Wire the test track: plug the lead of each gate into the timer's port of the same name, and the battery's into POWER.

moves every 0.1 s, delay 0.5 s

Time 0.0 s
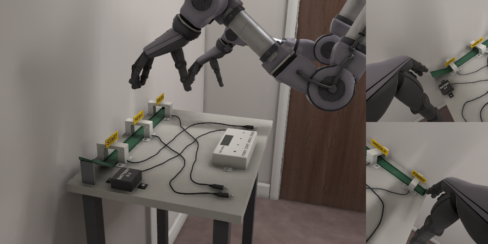C522 R525608617500600500405500532096t515488623i526605624m505606625r484606622l460602603e620569575 L492570482500600500595500468096t515512623i526395624m505394625r484394622l460398603e581566459

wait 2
Lr501511501l501502501
Lr504542494l505524507
Lr505563467l511553495
Lr503551447l512560467
Lr501523457l507539454
Lr500504479l502511466
Lr500501493l499498485
Lr500500495l500499494
Lr500499496l500500496 B500496495
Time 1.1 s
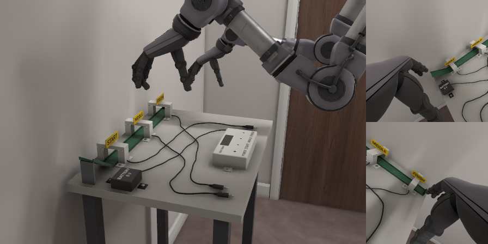C522 R525608617500600500405500532096t515488623i526605624m505606625r484606622l460602603e620569575 L492570482500600500595500468096t515512623i526395624m505394625r489450603l469439606e581566459

B501485481
B501470462
B501457446
B500448436
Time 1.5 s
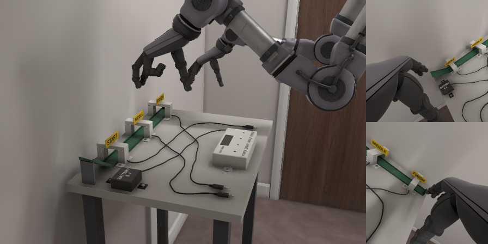C522 R525608617500600500405500532096t515488623i526605624m505606625r484606622l460602603e620569575 L492570482500600500595500468096t515512623i526395624m505394625r489461569l473462563e581566459

B500447434
B500449436
B500458447
B501471463
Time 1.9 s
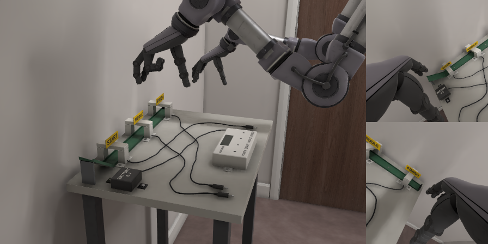C522 R534608633500600500408500538096t515488623i526605624m505606625r484606622l460602603e629569588 L491570500500600500592500462096t515512623i526395624m505394625r489460566l473463560e578566476

B501486482
hold
hold
hold
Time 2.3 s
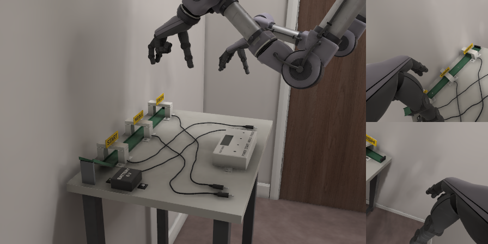C522 R565608673500600500416500555096t515488623i526605624m505606625r484606622l460602603e648569609 L498570550500600500584500445096t515512623i526395624m505394625r489460566l473463560e579566509

hold
hold
hold
L501510506503499504500t500499500i500501500m500501500
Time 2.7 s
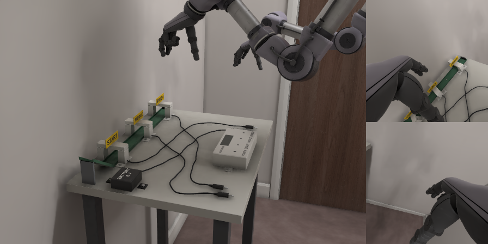C522 R574608682500600500419500559096t515488623i526605624m505606625r484606622l460602603e652569613 L501570563500600500581500441096t515512623i526395624m505394625r489460566l473463560e579566514

L503522513507497508500t500496501i500504501m500504500
L506536517510494514500t500493501i499507501m500508500
L507542515512491520500t500491501i499509501m500510500
L509542508512490526500t500489500i499510500m500511500
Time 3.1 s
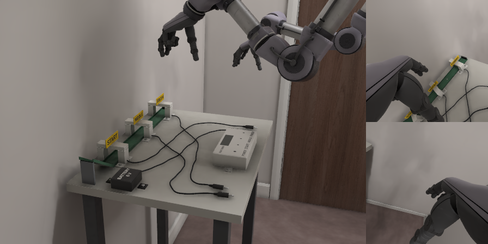C522 R574608681500600500419500559096t515488623i526605624m505606625r484606622l460602603e652569613 L501570562500600500581500441096t515512623i526395624m505394625r489460566l473463560e579566514

L511535499511490529500t500489500i499510500m500511500
L512524495508495527500t500489500i499510500m500511500
L512516496506499523500t500489500i499510500m500511500
L507507499503501514500t500489500i499511500m500511500
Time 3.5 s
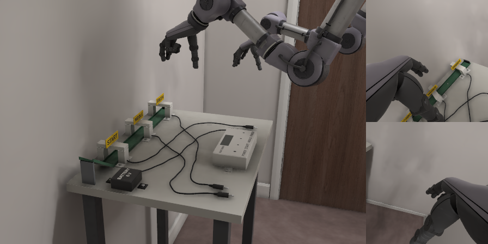C522 R574608681500600500419500559096t515488623i526605624m505606625r484606622l460602603e652569613 L502580568486599510583517447092t515507624i525401626m505400625r489460566l473463560e596573515

L503503501501501506500t500489500i499510500m500511500
Lt500490500i499511500m500511500
Lt500490500i499511500m500511500
Lt500491500i499506500m500505500
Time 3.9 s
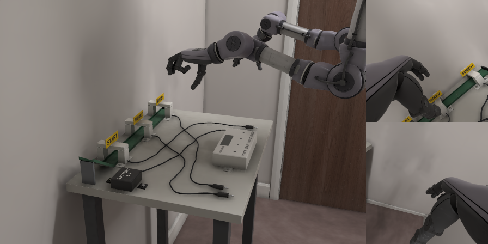C522 R574608681500600500419500559096t515488623i526605624m505606625r484606622l460602603e652569613 L505592568450585519575553460065t515493624i524414626m505414625r489460566l473463560e619576511

Lt500497500i500505500m500505500
L499500499t500497500
Lt500498499i500504499m500502499
Lt501489497i499507498m500505498r500500498l500500498
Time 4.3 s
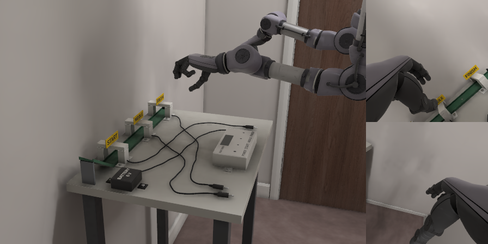C522 R574608681500600500419500559096t515488623i526605624m505606625r484606622l460602603e652569613 L506593568443580521570560460038t515480624i523427626m505428625r489460566l473463560e620576510

Lt500498500i500500499m500501500r500500501l500500499
Lt500497500i500501500m500502500r500500499
Lt500493498i500503499m500504499r500499498l500499498
L500499500t499503501i500498501m500498501r500500501l500500501
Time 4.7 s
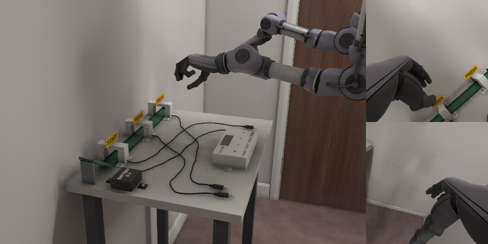C522 R574608681500600500419500559096t515488623i526605624m505606625r484606622l460602603e652569613 L506593568443580521570560460026t515474624i522434626m505434625r489460566l473463560e620576510

L498497499501501503500m500497501r500500501
L495494499502502507500
L495493501502505511500
L499494507502511512500
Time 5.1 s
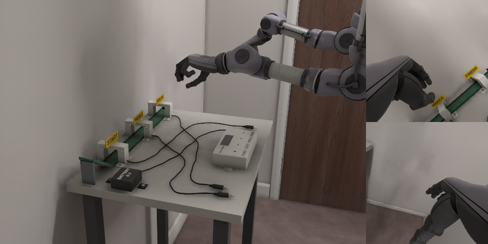C522 R574608681500600500419500559096t515488623i526605624m505606625r484606622l460602603e652569613 L506593568443580521570560460018t516469624i522436625m505436625r489460565l473463559e620576510

L507500513502517511500e491498479
L516508517501522508500
L526520517498525502500
L530527514497525497500
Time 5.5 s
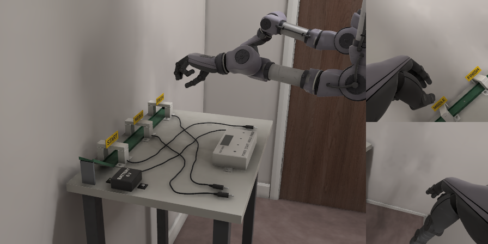C522 R574608681500600500419500559096t515488623i526605624m505606625r484606622l460602603e652569613 L504591568439576523565565460023t515472624i522434625m505434625r489460566l473463559e619576507

L529530510496522494500
L522524505496515494500
L511513501498508496500
L504505500
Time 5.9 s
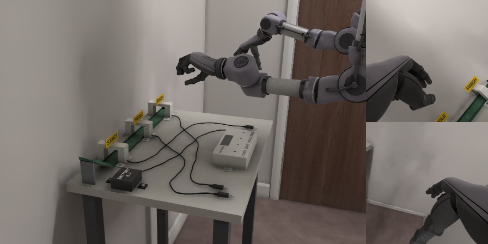C522 R574608681500600500419500559096t515488623i526605624m505606625r484606622l460602603e652569613 L508592574437567540544573448023t515472624i522434626m505434625r489460566l473463559e615575498

L500500500500501499500
hold
hold
L507504503498506498500
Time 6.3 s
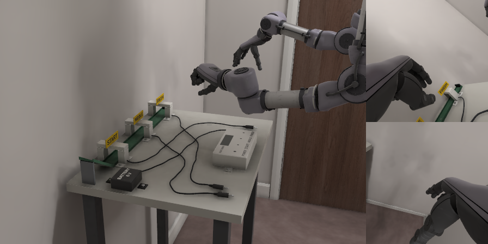C522 R574608681500600500419500559096t515488623i526605624m505606625r484606622l460602603e652569613 L519603578453573550533567434023t515472624i522434626m505434625r489460566l473463559e613574494

L515509507495513496500
L525514510492519494500
L534516512489524491500
L543517513485527490500
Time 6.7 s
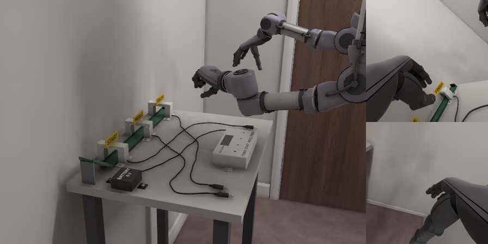C522 R574608681500600500419500559096t515488623i526605624m505606625r484606622l460602603e652569613 L519603578455573551533567433023t515472624i522434626m505434625r489460566l473463559e612573493

L547516513481528490500
L550513512477529491500
L547509510475527492500
L541511507473524495500
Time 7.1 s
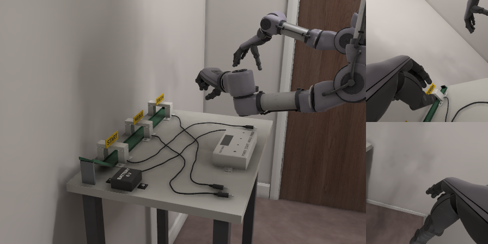C522 R574608681500600500419500559096t515488623i526605624m505606625r484606622l460602603e652569613 L528608581469580552522559422023t515472624i522434626m505434625r489460566l473463559e608572491

L534516505472520498500
L522527502480513500500
L511536500489506500500
L504535498495503499500
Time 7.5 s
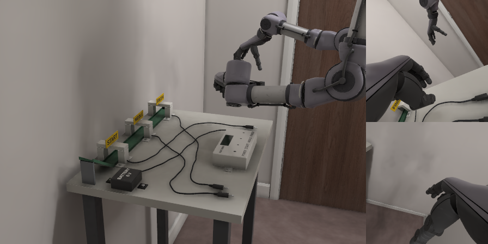C522 R574608681500600500419500559096t515488623i526605624m505606625r484606622l460602603e652569613 L548614585497594533495533406023t515472624i522434625m505434625r489460566l473463559e603573496

L501525500
L500513501500500500500
hold
hold
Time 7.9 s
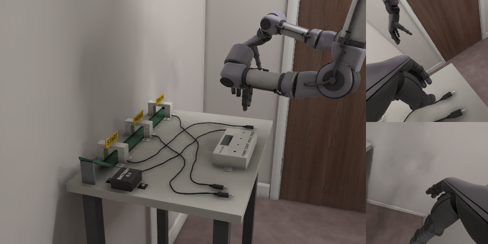C522 R574608682500600500419500559096t515488623i526605624m505606625r484606622l460602603e652569613 L560624585503600501473502404023t515472624i522434626m505434625r489460566l473463559e604574507

hold
L500504500500501500500
L501508499
L501510499500501500500
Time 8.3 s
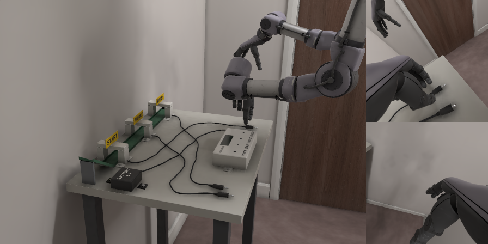C522 R574608681500600500419500559096t515488623i526605624m505606625r484606622l460602603e652569613 L561633585504600498471500404023t515472624i522434626m505434625r489460566l473463559e604574509

L501510500
L501508500500501500500
L500505500
hold
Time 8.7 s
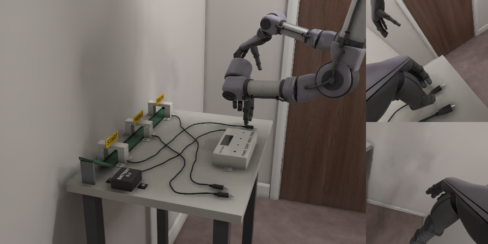C522 R574608681500600500419500559096t515488623i526605624m505606625r484606622l460602603e652569613 L561634585504600498471500404023t515472624i522434626m505434625r489460566l473463559e604574510

L500501500
hold
hold
L500501500
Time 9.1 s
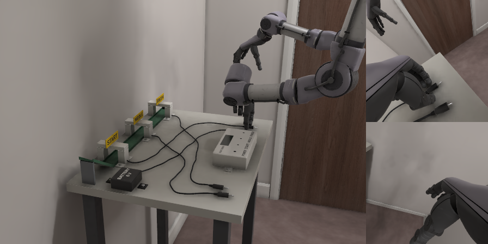C522 R574608681500600500419500559096t515488623i526605624m505606625r484606622l460602603e652569613 L561637585504600498469500405023t515472624i522434626m505434625r489460566l473463559e604574510

L500502500
hold
hold
L500501501t500495500i500504500m500503500
Lt500494500i499506500m500504500
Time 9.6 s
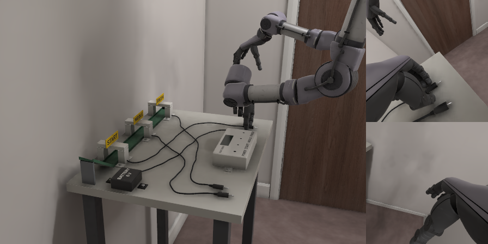C522 R574608681500600500419500559096t515488623i526605624m505606625r484606622l460602603e652569613 L561638585504600498469500405023t515472624i522434626m505434625r489460566l473463559e604574510

Lt500494500m500504500
Lt500494500i499506500m500504501
Lt500494500i499506500m500504501
L501502501t500493500i499506500m500505500
L501502500t500499499i500501499m500506499
Lm500506500
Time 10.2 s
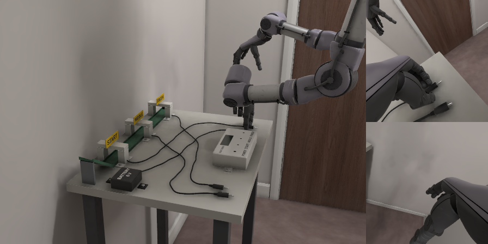C522 R574608681500600500419500559096t515488623i526605624m505606625r484606622l460602603e652569613 L561638585504600498469500405016t515469625i522438626m505438625r489460566l473463559e604574511

Lm500503500
Lt501488498i499507499m500501499l500500499
Lt502481495i499510498m500503498r500500497l500500498
Lt503477492i499512496m500506496l500500497
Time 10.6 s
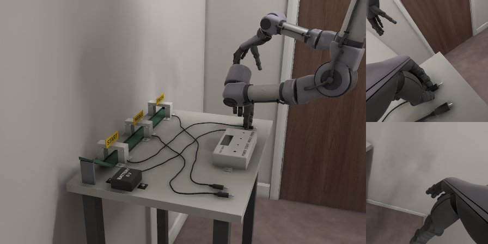C522 R574608681500600500419500559096t515488623i526605624m505606625r484606622l460602603e652569613 L561638585504600498469500405009t514466626i521442627m505443626r489460566l473463559e604574511

Lt503479493i499513495m500508496r500500497
Lt503480493r500500497l500500498
L501500499l500500498
L501499500r500500497l500500498
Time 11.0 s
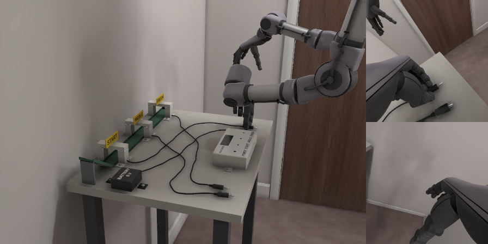C522 R574608681500600500419500559096t515488623i526605624m505606625r484606622l460602603e652569613 L561638585504600498469500405007t514466625i521443626m505445625r489460566l473463559e604574511

L500495500
L500491500r500499497l500499498
L500488500
L500486500
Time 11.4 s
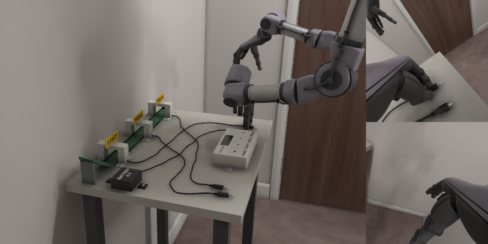C522 R574608681500600500419500559096t515488623i526605624m505606625r484606622l460602603e652569613 L561638585504600498469500405006t514464625i521443626m505445625r489460561l473463556e604574511

L500485500m500507496r500499498l500499498
L500486500
L500491499
hold
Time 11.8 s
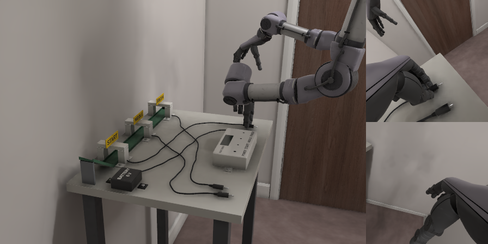C522 R574608681500600500419500559096t515488623i526605624m505606625r484606622l460602603e652569613 L561635585504600498469500405006t514464625i521443626m505445625r488459558l473462554e604575510

Lt503481493i499513495r500499500l500499499
hold
L500498500
L500489499501500503500
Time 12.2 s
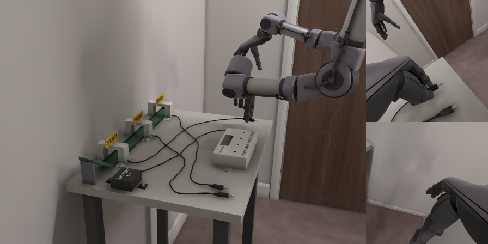C522 R574608681500600500419500559096t515488623i526605624m505606625r484606622l460602603e652569613 L561630585504600498469500405006t514464625i521443626m505445625r488458556l472461552e604574509

L501479497503501506500
L501470492505501511500
L501466486507502516500
L500468478509503520500
L499472471510503522500
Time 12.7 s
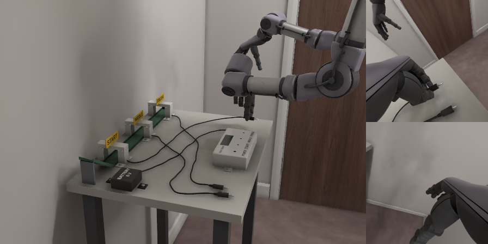C522 R574608681500600500419500559096t515488623i526605624m505606625r484606622l460602603e652569613 L561629585504600498469500405006t514464625i521443626m505445625r488457556l472460551e605575508

L499479466511503523500
L498485465511503524500
L498491465511503524500
L497494465511503524500t503481494i499514495m500507497
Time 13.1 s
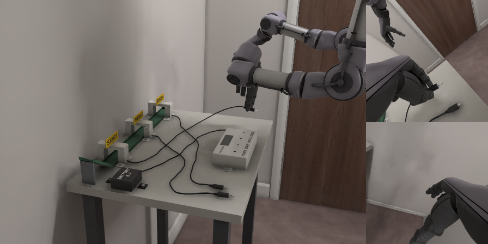C522 R574608681500600500419500559096t515488623i526605624m505606625r484606622l460602603e652569613 L561616581486599507467502406006t514464625i521443626m505445625r488457556l472460551e610574496

L497497467510503522500
L496498468509502521500
L495500470508502520500
L494502471507501519500
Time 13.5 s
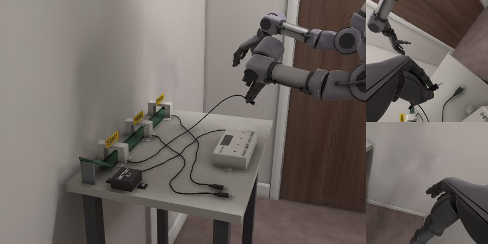C522 R574608681500600500419500559096t515488623i526605624m505606625r484606622l460602603e652569613 L559607568455587522462504408006t514464625i521443626m505445625r488457556l472460551e616565470

L493503472507501518500
L493504470508501518500
L492504466508501519500
L491505464508501520500
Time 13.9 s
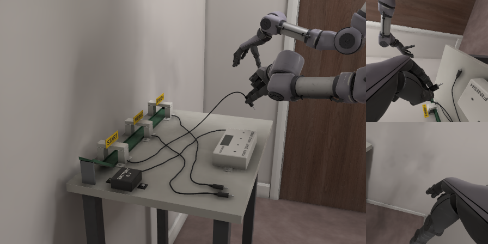C522 R574608681500600500419500559096t515488623i526605624m505606625r484606622l460602603e652569613 L557604556434566536457505410006t514465625i521443626m505445625r488457556l472460551e626555457

L489506464508501519500
L489506466506500516500
L491505473504499510500
L494504482502499505500
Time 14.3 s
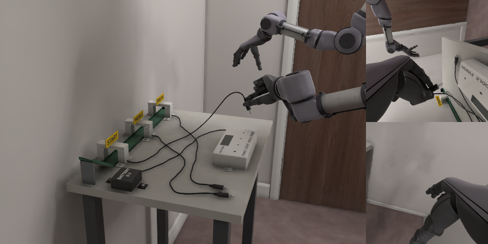C522 R574608681500600500419500559096t515488623i526605624m505606625r484606622l460602603e652569613 L554604544422543544453504412006t514465625i521443626m505445625r488457556l472460551e636552455

L496502492
hold
hold
Lt504481493i499514494m500506497
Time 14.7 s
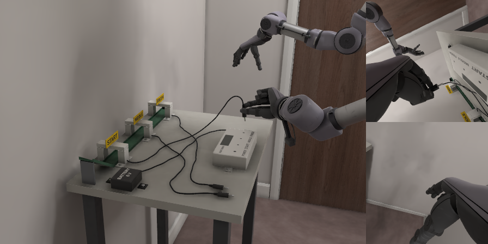C522 R574608681500600500419500559096t515488623i526605624m505606625r484606622l460602603e652569613 L550605530415520549450501413006t514465625i521443626m505445625r488457556l472460551e635550452

hold
L500501500
L501507500502500502500
L501514499504500503500
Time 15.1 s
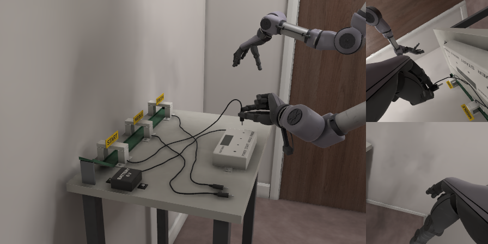C522 R574608681500600500419500559096t515488623i526605624m505606625r484606622l460602603e652569613 L548606527414517549451501413006t514465625i521443626m505445625r488457556l472460551e634549452

L501522499505500504500
L500526499506500505500
L497525501505500504500
L495522503504500502500
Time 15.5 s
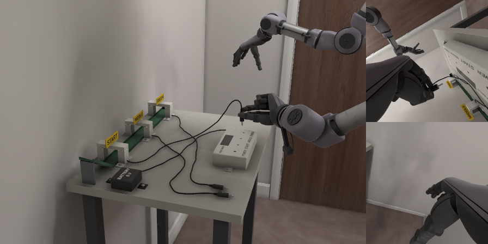C522 R574608681500600500419500559096t515488623i526605624m505606625r484606622l460602603e652569613 L548607527414516549451501413006t514465625i521444626m505445625r488457556l472460551e635550453

L495517503502500501500
L497511502
L499508500
L499506499
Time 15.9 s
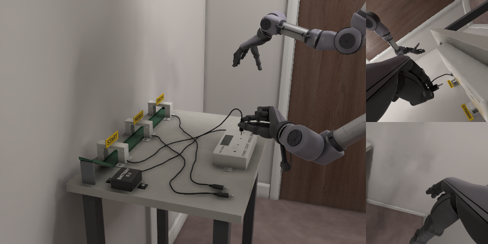C522 R574608681500600500419500559096t515488623i526605624m505606625r484606622l460602603e652569613 L548616527413507550451505413006t514465625i521444626m505445625r488457556l472460551e634559463

L500505499
L500504499
L501503499t505481493i499514494
hold
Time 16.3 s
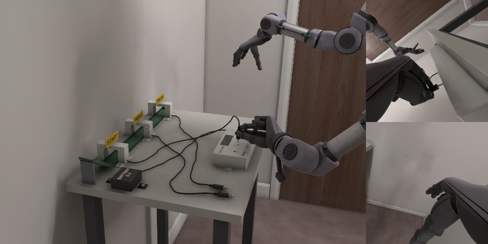C522 R574608681500600500419500559096t515488623i526605624m505606625r484606622l460602603e652569613 L547621528413505550450506413006t514465625i521444626m505445625r488457556l472460551e631563468

hold
L500502500t505478492i499516493m500507496
L500504499t506471489i498519492m500510495
L500505499t506470488
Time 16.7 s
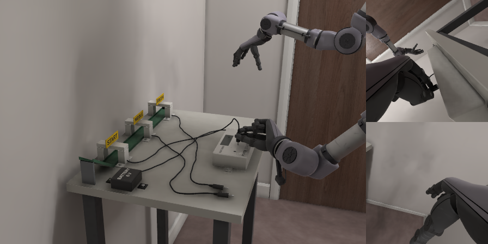C522 R574608681500600500419500559096t515488623i526605624m505606625r484606622l460602603e652569613 L547623528413505550450506413006t514465625i521444626m505445625r488457556l472460551e631564469

L501506499i498520491m500510495
L500506499m500511495
L500506499
L501507498t507472488
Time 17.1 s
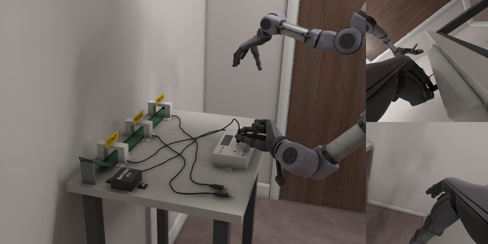C522 R574608681500600500419500559096t515488623i526605624m505606625r484606622l460602603e652569613 L547624527413505550450506413005t514465625i521444626m505445625r488457556l472460551e631564470

L501508498
L501508498
L501506499
hold
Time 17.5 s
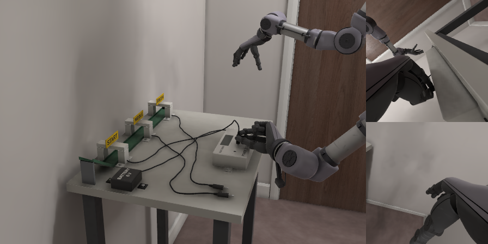C522 R574608681500600500419500559096t515488623i526605624m505606625r484606622l460602603e652569613 L547625527414504550450507414005t513464625i521444626m505445625r488457556l472460551e630565471

hold
L500502499t508473489m500510495
L500500499t508476490i498519491m500509495
L499498500t507477491i499518492m500508496
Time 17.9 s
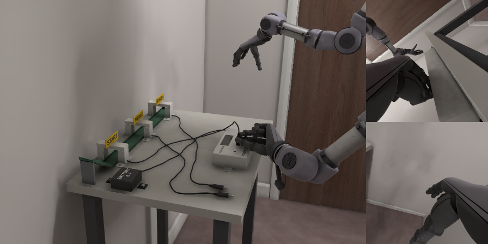C522 R574608681500600500419500559096t515488623i526605624m505606625r484606622l460602603e652569613 L547626527414504550450507414005t513464625i521444626m505445625r488457556l472460551e629565472

L499498500t506479492m500507496
L499498500i499516493m500506497
Lt502477491i499512495m500508496
Lt502477492i499512496
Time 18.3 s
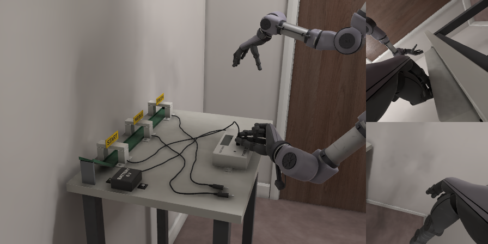C522 R574608681500600500419500559096t515488623i526605624m505606625r484606622l460602603e652569613 L547626527413504550450507413005t514464625i521444626m505445625r488457556l472460551e630565471

Lt502478492
Li499512496m500507497
L499499500t502486495i499507497m500503498r500501502l500501502
Lt501498498i500498499m500495500r500501505l500501504
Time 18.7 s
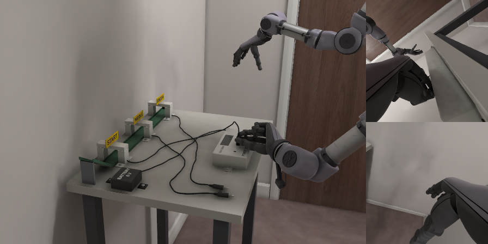C522 R574608681500600500419500559096t515488623i526605624m505606625r484606622l460602603e652569613 L547626527413505550451506413005t515464625i521443626m505446625r488457556l472460551e630565471

L499500500t500507499i501491499m500490500r500502509l501503506
L502499499t500508499m500489500r500502508l501502506
L511496495t500509500i501493499l500501505
L520491491499500499500t500504501i500497500m500497501
L525479494496500493500t500501500i500499500
L526469504492500486500t500499500i500501500m500501500
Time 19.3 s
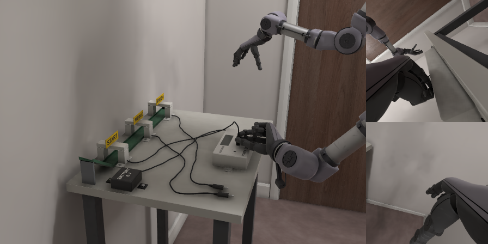C522 R574608681500600500419500559096t515488623i526605624m505606625r484606622l460602603e652569613 L547625527413505550450506413008t515465624i521441626m505443625r488458559l473461553e630565471

L522468519489500479500i500501500
L514473531488499475500
L506480534489499477500
L501488529490499480500
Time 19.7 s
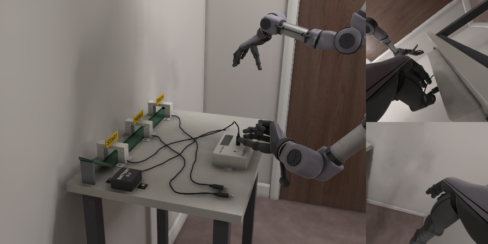C522 R574608681500600500419500559096t515488623i526605624m505606625r484606622l460602603e652569613 L552623525413507550451506413025t515473624i522433625m505433625r489460566l473463559e636559464

L500493526490500482500
L498495526491500482500
L497497526491500482500
L497498525491501482500
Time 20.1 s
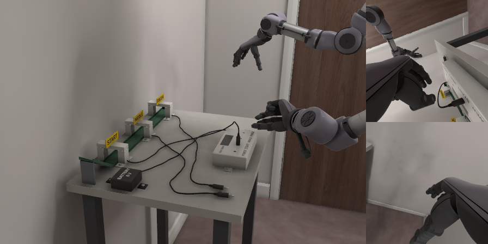C522 R574608681500600500419500559096t515488623i526605624m505606625r484606622l460602603e652569613 L560612534420540545454507412023t515472624i522434625m505434625r489460566l473463559e642549454

L496500527490501480500
L494502531488500476500
L492506535486499473500
L492509537485499473500
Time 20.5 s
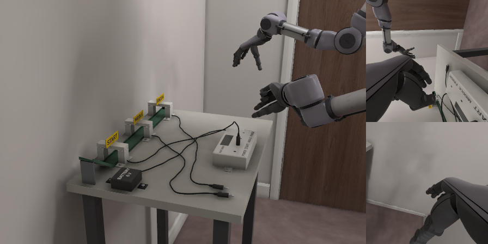C522 R574608681500600500419500559096t515488623i526605624m505606625r484606622l460602603e652569613 L561610544433565537457506410023t515472624i522434625m505434625r489460566l473463559e628550452

L492515538485499472500
L492522538485499472500
L493530532487499475500
L496537522491500482500
